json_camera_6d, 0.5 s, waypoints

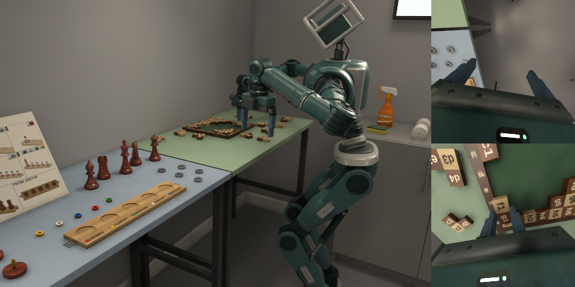R 142 -128 2069, -1 95 32, -85 -18 50, 28. L 141 -48 1316, -2 95 30, 67 24 -70, 110. Base. Camera 1373, 2 -95 -31
{"right": {"position": [0.142, -0.128, 2.069], "rotation": [-0.533, 0.260, -0.805, -0.846, -0.179, 0.502], "gripper": 0.028}, "left": {"position": [0.141, -0.048, 1.316], "rotation": [0.741, -0.191, 0.644, 0.672, 0.236, -0.702], "gripper": 0.110}, "base": [0.000, 0.000, 0.000]}

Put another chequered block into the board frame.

{"right": {"position": [0.141, -0.123, 2.070], "rotation": [-0.533, 0.253, -0.807, -0.846, -0.184, 0.501], "gripper": 0.017}, "left": {"position": [0.141, -0.048, 1.316], "rotation": [0.741, -0.191, 0.644, 0.672, 0.236, -0.702], "gripper": 0.110}, "base": [0.000, 0.000, 0.000]}
